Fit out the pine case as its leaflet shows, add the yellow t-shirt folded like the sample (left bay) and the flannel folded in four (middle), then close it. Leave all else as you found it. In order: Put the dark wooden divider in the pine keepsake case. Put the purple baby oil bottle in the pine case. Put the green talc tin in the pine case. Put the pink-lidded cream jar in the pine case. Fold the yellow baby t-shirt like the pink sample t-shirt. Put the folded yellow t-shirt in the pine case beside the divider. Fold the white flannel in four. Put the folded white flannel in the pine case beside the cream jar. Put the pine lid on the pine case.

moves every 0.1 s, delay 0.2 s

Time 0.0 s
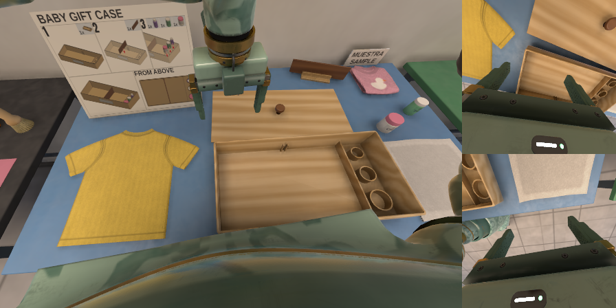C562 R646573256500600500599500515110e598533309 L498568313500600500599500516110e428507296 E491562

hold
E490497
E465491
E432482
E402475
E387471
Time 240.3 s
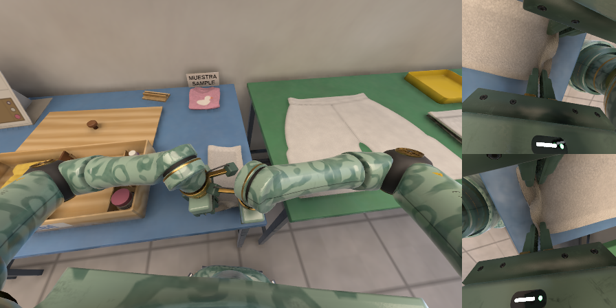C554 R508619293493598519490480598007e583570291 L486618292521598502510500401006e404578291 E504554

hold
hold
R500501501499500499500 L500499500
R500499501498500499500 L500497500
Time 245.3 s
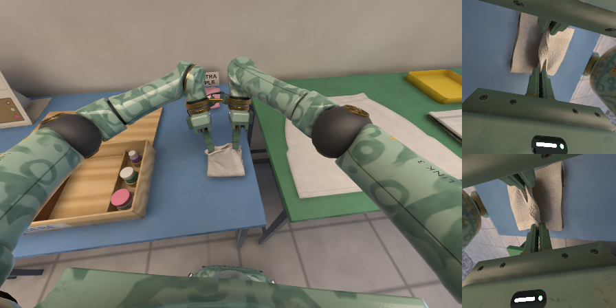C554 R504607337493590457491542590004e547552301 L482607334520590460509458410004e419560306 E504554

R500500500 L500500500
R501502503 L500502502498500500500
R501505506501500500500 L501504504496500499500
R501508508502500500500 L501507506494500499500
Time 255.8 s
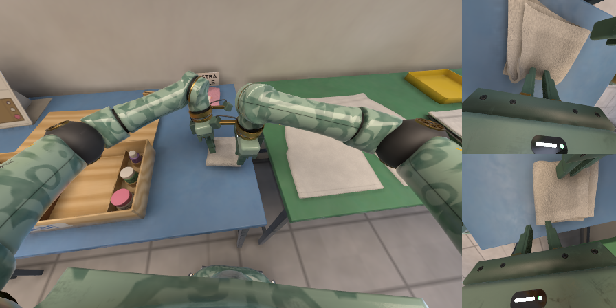C554 R507607325488599505490494599027e580557297 L482616340516596478510476403016e419564305 E504554

R500501491503500500500 L499487503
R500501492503500500500 L499488503502500500500
R501501494 L500491502
R501500496501500500500 L500494501
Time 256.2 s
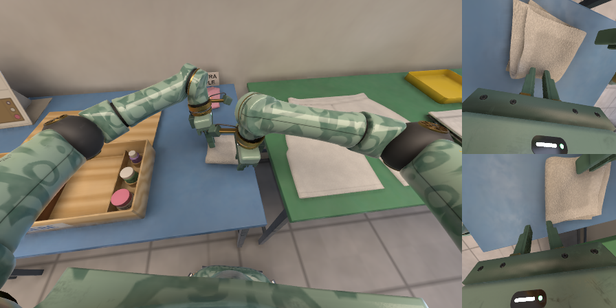C554 R506608321488599511490488599030e582558296 L482612343516597479510478403016e420561306 E504554

L500496500
L500498500
hold
hold
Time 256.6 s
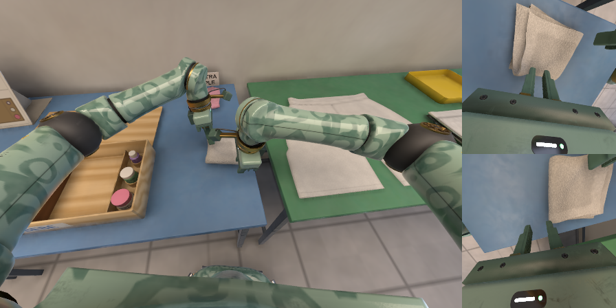C554 R507608320488598513490486599030e583558296 L481609344516597481510479403016e419559306 E504554

R499500501 L500499498502501500503
R499500502501501500500 L500499496503502500505
R498501504501502501500 L500499494505503500500
R498501505501503501500 L501498492507505500504
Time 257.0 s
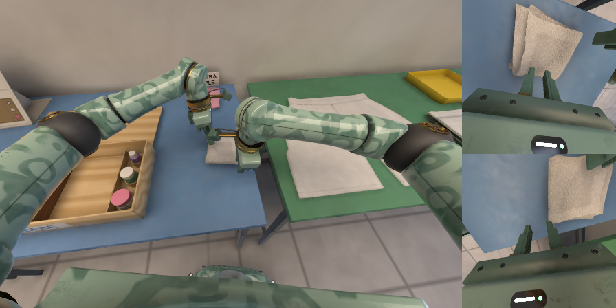C554 R507608320488598513490486599030e583558296 L481609344516597482509481402021e419559306 E504554

R498501507501504500500 L501498490508506500500
R498501508501504500503 L500498488508506501504
R498502508502503501500 L500499488509506501500
R498502508502504501500 L501500487509506500500
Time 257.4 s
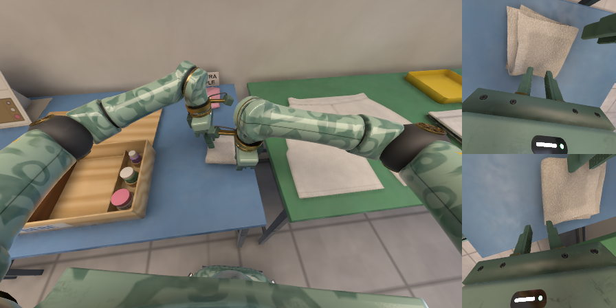C554 R506609323488598515495485599032e582558296 L482609340515599491501491400029e415560305 E504554

R498502508502504501500 L501502486509504500500
R497501508501504501500 L500503486510501500503
R498501507501503501500 L500504487510500500500
R498501506501503500500 L501503488509500500500
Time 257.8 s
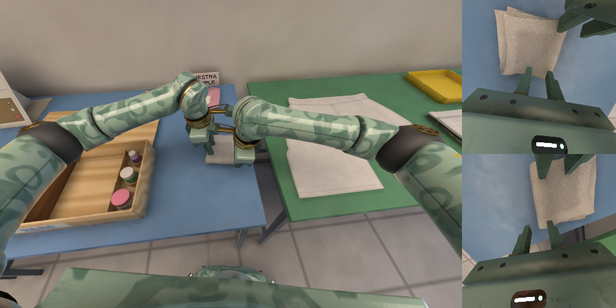C554 R505610327488598518501482598033e580559296 L482609335514599505494506400032e410562302 E504554

R499501504501502500500 L501503490507500500500e493500497
R499500503501501500500 L500502493504500499500e494497499
L500500497502500500500
hold
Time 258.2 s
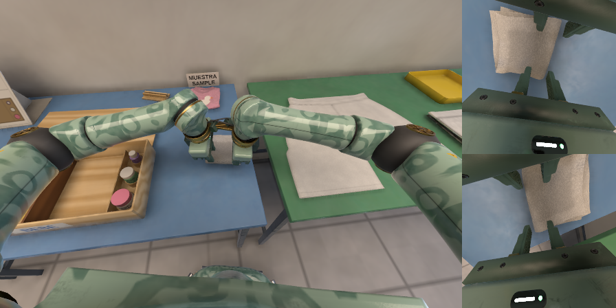C554 R504610329488597519505481598033e579560296 L482611330514597517494518402032e406563300 E504554

hold
L500500499
hold
R500501500 L499501499
R500503500 L498503500
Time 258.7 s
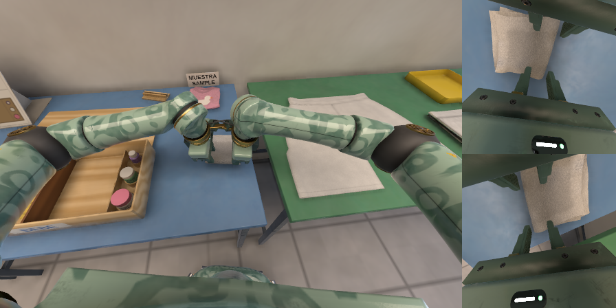C554 R504610329488597520505481598033e579560297 L482611329514597518494519402032e405563300 E504554

R499506500 L498506500
R499508500 L497508500
R499510500 L497510500
R499511501 L498511500500500501500
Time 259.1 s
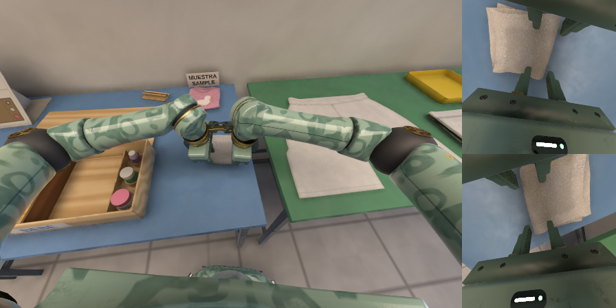C554 R504612330488597520505481598033e578561296 L481613329514597518494519402032e405563299 E504554

R499510501 L499510500
R500509500 L500509500
R500507500 L500507500
R500506500500501499500 L500505500
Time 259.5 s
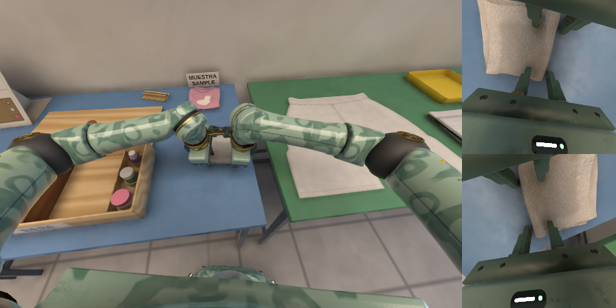C554 R503617330488597520505481598033e578563296 L481617330513598518494519402032e405566298 E504554

hold
hold
R501504500500500500500 L499503500500500500500
R501503500500500500494 L499503500501500500495
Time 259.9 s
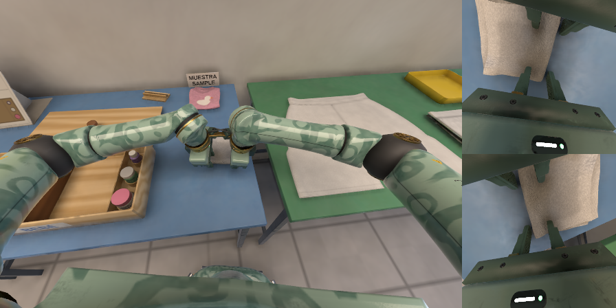C554 R503618331489597520506480598033e577564296 L481618330513597519494520402032e405567298 E504554

R501503501500500500500 L500502501
R501503502501500500491 L500503501501500500495
R501504502502500500500 L500503502
R501504502502500500495 L500503502501500500494e499497501
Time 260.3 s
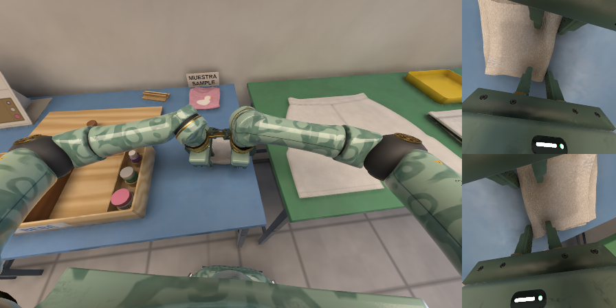C554 R503617331489597522506478597023e577564296 L481618331513597521494522403024e405567298 E504554

R501504502501500499500 L500503502502500500500e499496501
R501504502501500499495 L500503502502500500493
R501504503 L500503503
R502504503500500500492 L499503504501500500491
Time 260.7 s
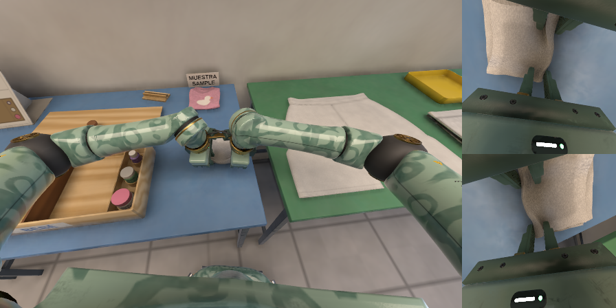C554 R503618332489596526505475597017e578565296 L481618331514596524494525403018e404566298 E504554

R501504504500500500492 L499503504501500500491
R501505503500500499494 L499505504500499500495
R502505502500501499494 L499504503499499500495
R502505502499501500494 L498505502499500501500
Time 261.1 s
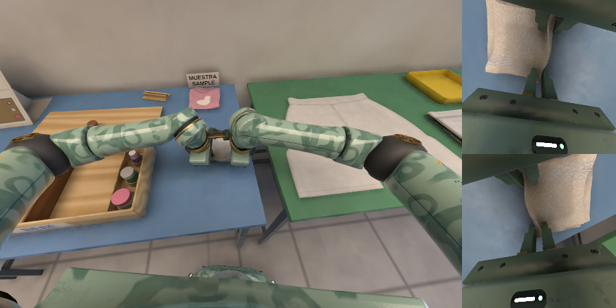C554 R503617333489596527505474596011e578565296 L481618332514596526494527404011e404566298 E504554

R502505502499500500494 L498505502
R502506502499500499495
hold
hold
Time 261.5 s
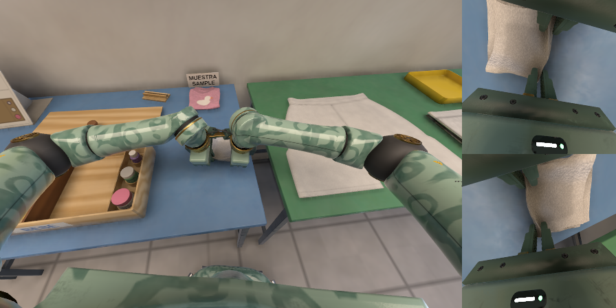C554 R503617333488596527506474596010e578565296 L481618333514596525494526404009e404566299 E504554

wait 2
R502503501 L499502501
R502500502 L499499502
R502495502 L499494502
R502490502499500499500 L499489502498499500500
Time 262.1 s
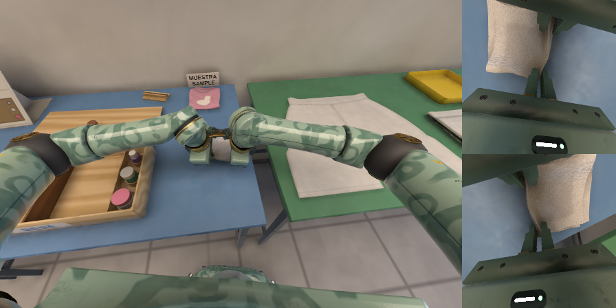C554 R503617333489596527506474596010e577564296 L481617332514596525494526404008e404565298 E504554

R502486502498500500500 L499485502497500500500
R501483503497500500500 L499482502498500501500
R501481504497500500500 L500481503498500501500
R501481504497500500500 L500481504497500501500
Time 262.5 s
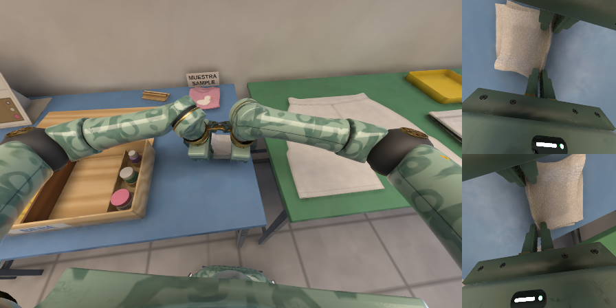C554 R504612333489596524505476597009e578561296 L481612333514596522494523403006e404563299 E504554

R501481505497500500500 L499482505496500500500
R501482505497500499500 L500482505496500500500
R501482505496501499500 L500482505496500501500
R501482505496501500500 L499482505496500501500
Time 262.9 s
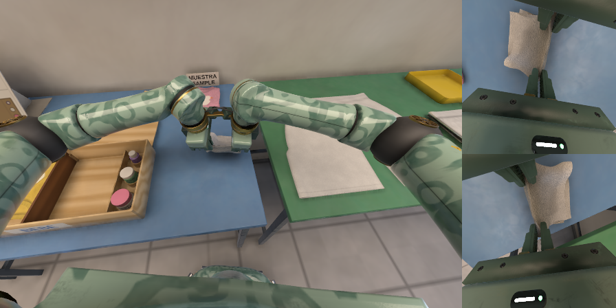C554 R504604336488597520505481598009e577556298 L481604335514597518494519402006e405558302 E504554

R501482505495500500500 L499482505496499501500
R501482506495500500500 L500482505496500501500
R501484505496500500500 L500484505496500500500
R501487504497500500500 L499486504496500500490
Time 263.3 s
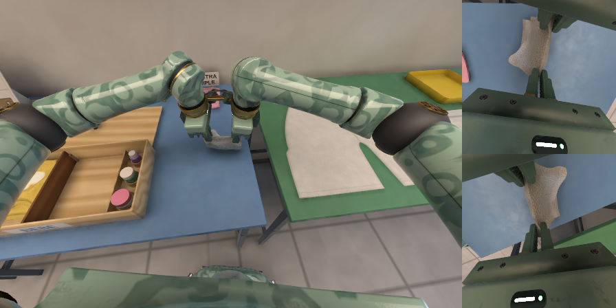C554 R504596338488598513506488599008e575550300 L481596337513598512494513401006e407553304 E504554

R501490503497500500500 L499490503497500501500
R501493502 L500493502
R501496501 L500496501499500500500
R501499500500500499500
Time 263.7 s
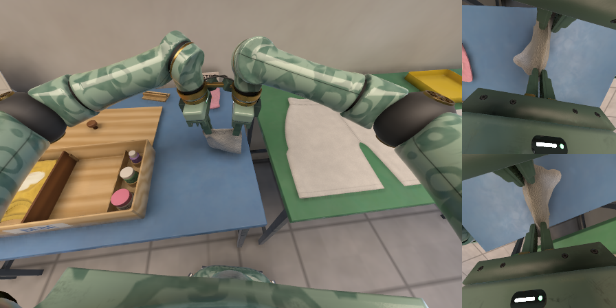C554 R504590340487599508506493600008e573546301 L481591339513599507494508400005e409548306 E504554

hold
hold
hold
hold
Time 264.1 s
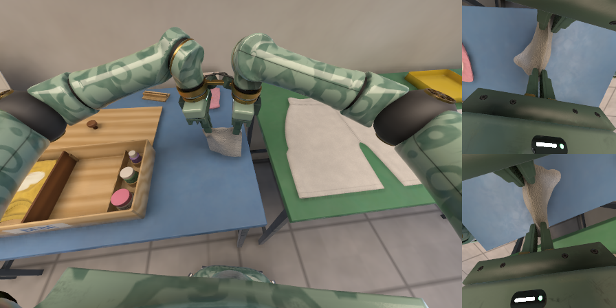C554 R504590340488599508506493600008e573545301 L481590340513599506494507400005e410548306 E504554

hold
hold
hold
hold
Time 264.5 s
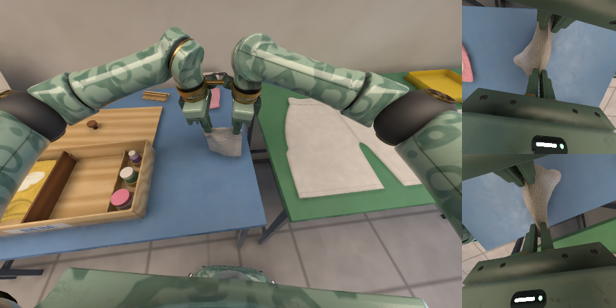C554 R504590340488599508506493600008e573545301 L481590340513599506494507400005e410548306 E504554

hold
hold
hold
R502496497499500500500 L500496497
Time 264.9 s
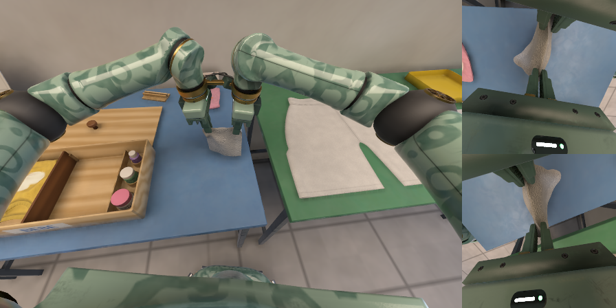C554 R504590340488599508506493600008e573545301 L481590340513599506494507400005e410548306 E504554

R502490495 L501491495499500501500
R504484493498501499500 L502484493497500501500
R505480490497501499500 L502480490496501501500
R505476488496501500500 L503476488496501501500
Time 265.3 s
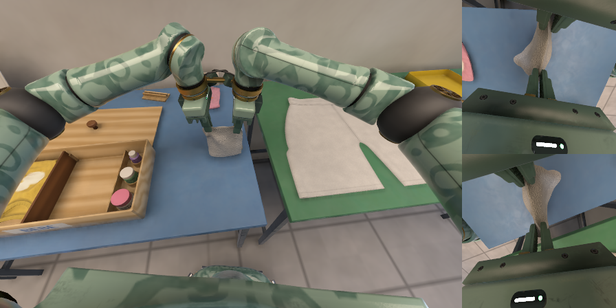C554 R504587339488599507506494600008e574544301 L482587338513599505494506400005e410547306 E504554

R506475485496501500500 L504475485496501501500
R507477480496501500500 L504477479497501500500
R507481475496501499500 L505481474497500500500
R507484472497500499500 L504484472496500501500
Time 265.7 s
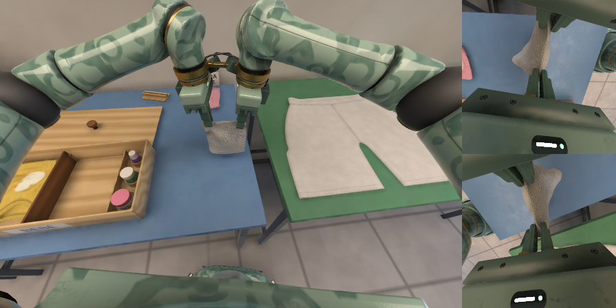C554 R506577333487599502507499600008e576536301 L484577333513599499492500400005e412541307 E504554

R507485470497500500500e513490496 L504485471496500501500
R507486470496500500500 L505486470497500501500
R507487470496500499500 L505487469497500501500
R507490469496500499500 L504490468496500501500
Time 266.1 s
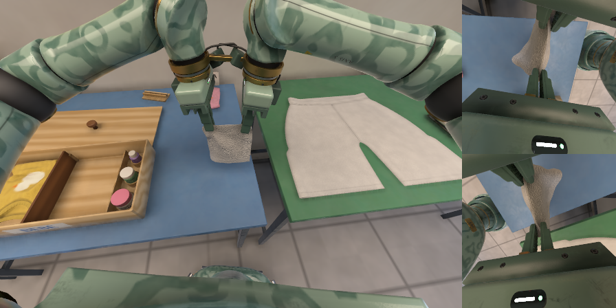C554 R508569321486599497508504600008e582530299 L486570321513599495493496400005e412538308 E504554

R507493468496500499500 L503493467496500501500
R506496467496500500500 L503497467496500501500
R506498466496500500500 L503498466495500501500
R506498466496500499500 L502499465495500501500
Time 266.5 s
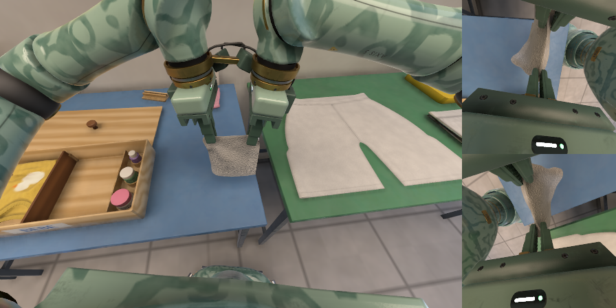C554 R511566308487599492508509599008e586525297 L488566307512599491493492401005e414537309 E504554

R506498467496500499500 L502499467496501501500
R505498470496500499500e507498497 L502499469496501501500
R505499474497500499500e505500498 L502499473496500501500
R504500480498500500500 L501499479
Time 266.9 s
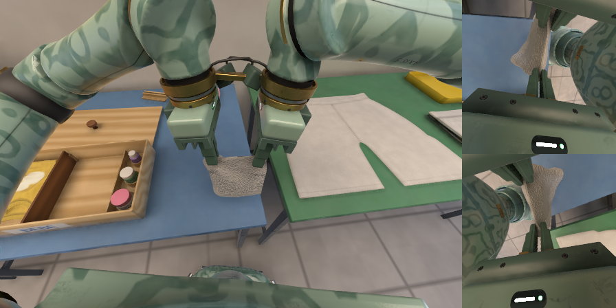C554 R512565294486598487508514599008e590523295 L490565293512598485492486401005e417540309 E504554

R503499486498500500500 L499500485498500501500
R503499492 L499500492
hold
hold
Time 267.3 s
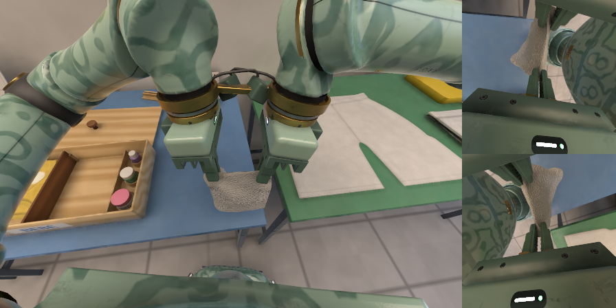C554 R513565286485598485508517598008e592523295 L491565286512598483493483402005e421542310 E504554

hold
hold
hold
hold
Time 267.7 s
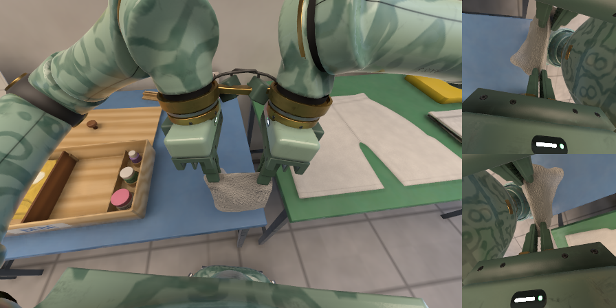C554 R513565286485598484508517598008e592523295 L491565286512598482493483402005e421543310 E504554

hold
hold
B500502500
B499506502
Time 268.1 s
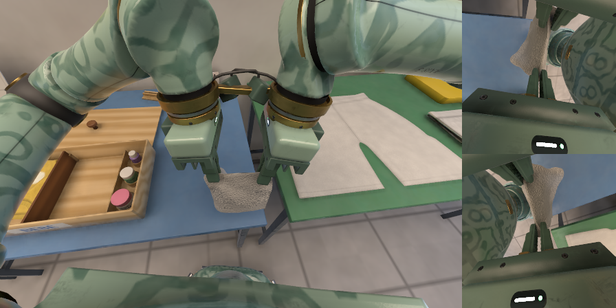C554 R513565286485598484508517598008e592523295 L491565286512598482493483402005e421543310 E504554

B497513504
B495520506
B493527507
B492533509
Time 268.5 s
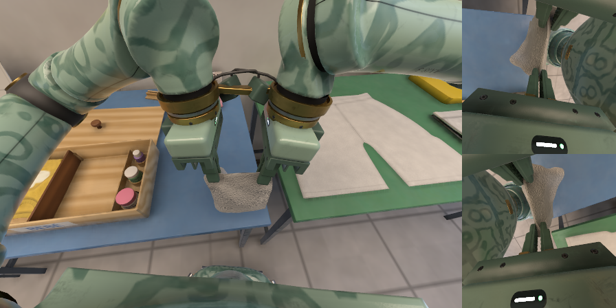C554 R513565286485598484508517598008e593523294 L491565286511598482493483402005e422543310 E504554

B491538511
B490542513
B489546514
B488550514
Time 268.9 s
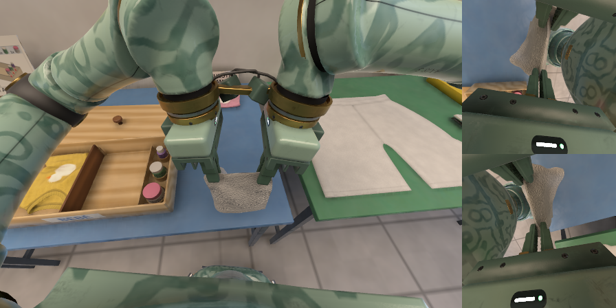C554 R513565286485598484508517598008e594523294 L491565286512598482492483402005e424543311 E504554

B487553515
B487554516
B487554516
B487554515
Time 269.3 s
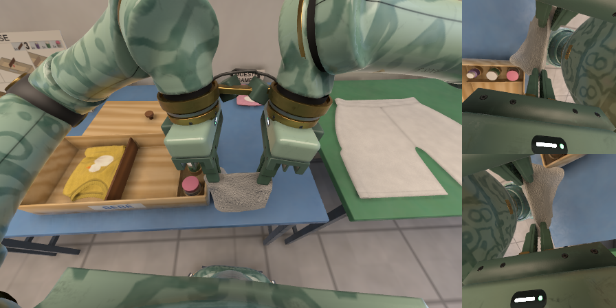C554 R513565286485598484508517598008e596523294 L491565286512598482492483402005e425543311 E504554

B487552515
B487551515
B488548514
B489544513
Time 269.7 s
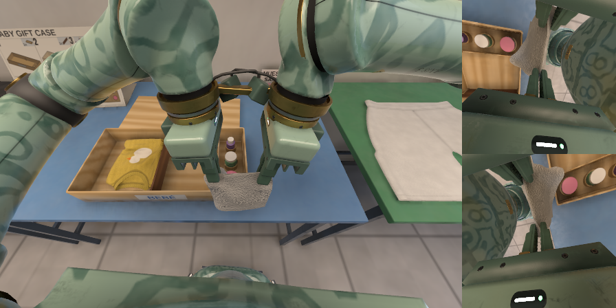C554 R513565286486598484508517598008e595523294 L491565286512598482492483402005e425543311 E504554

B491540512
B492535510
B493529508
B494522506
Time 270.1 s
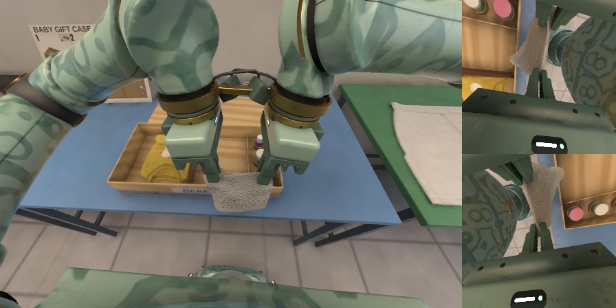C554 R513565286486598484508517598008e594523295 L491565286512598482492483402005e424543311 E504554

B496515505
B498509503
hold
hold
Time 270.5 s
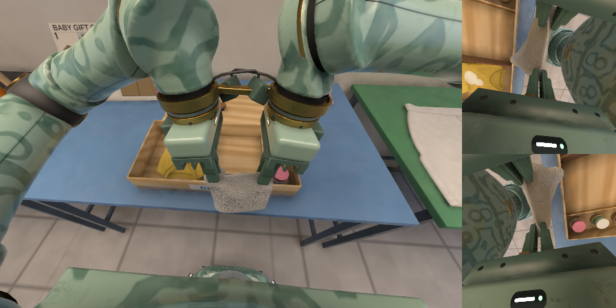C554 R513565286486598484508517598008e593523295 L491565286512598482492483402005e422543310 E504554

hold
hold
hold
R500500500500500500500 L500500500500500500500
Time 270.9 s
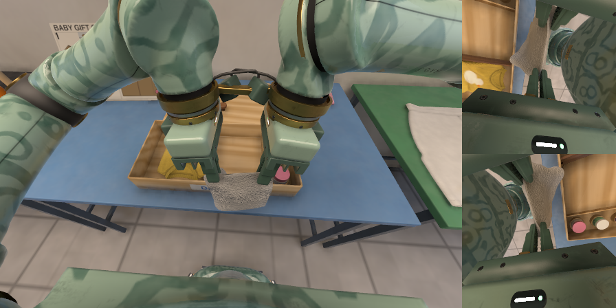C554 R513565286486598484508517598008e592523295 L491565286511598482492483402005e421543310 E504554

hold
hold
hold
hold
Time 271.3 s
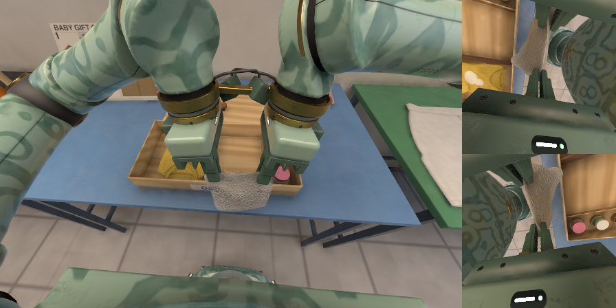C554 R513565286485598484508517598008e592523295 L491565286512598482492483402005e421543310 E504554

L499500499
hold
hold
hold
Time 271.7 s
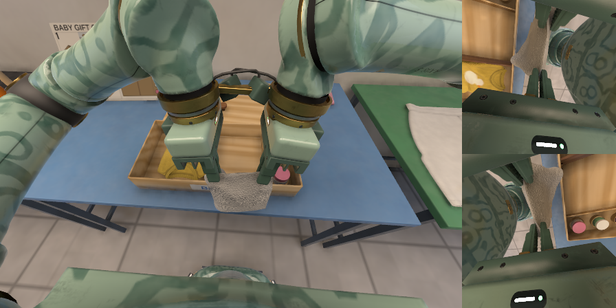C554 R513565286485598484508517598008e592523295 L491565286512598482492483402005e421543310 E504554

hold
hold
hold
hold
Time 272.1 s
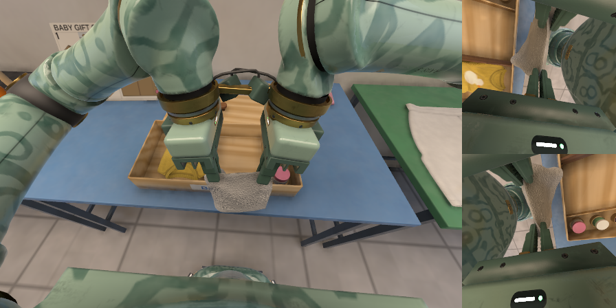C554 R513565286485598484508517598008e592523295 L491565286512598482492483402005e421543310 E504554

hold
hold
hold
hold
